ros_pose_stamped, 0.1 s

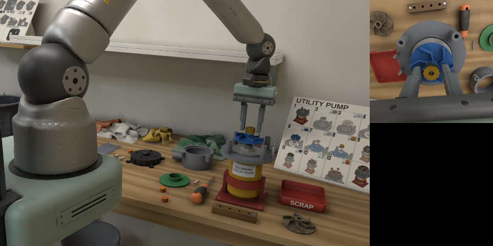R 525 -213 223, 1 0 -100, -15 99 0, 35. Base. Camera -325 -480 448, 84 48 -25, 51 -86 7
pose: {position: {x: 0.5254, y: -0.2127, z: 0.2234}, orientation: {x: -0.077, y: 0.997, z: 0.001, w: 0.004}}
gripper: {position: 0.0351}
base: {forward: 0.0000, left: 0.0000, turn_left: 0.000}

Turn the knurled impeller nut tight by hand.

pose: {position: {x: 0.5254, y: -0.2128, z: 0.2234}, orientation: {x: -0.187, y: 0.982, z: 0.001, w: 0.002}}
base: {forward: 0.0000, left: 0.0001, turn_left: 0.000}
